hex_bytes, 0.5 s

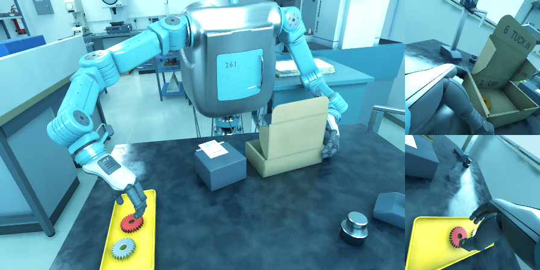R -206 409 423, 0 100 0, 84 0 -55, 53, tips 15 13 125, 21 81 125, 4 81 125. L 318 435 687, -87 40 -27, -30 0 95, 96, tips 15 21 118, 21 -116 118, 4 -114 121. Base. Camera 477, -4 48 88, 100 8 0

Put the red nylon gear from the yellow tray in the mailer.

7FE7EC9C980080080050D7FF7A98007FF84A8007FF84D7FD800800800800800800000800800800800800800800800800800800800
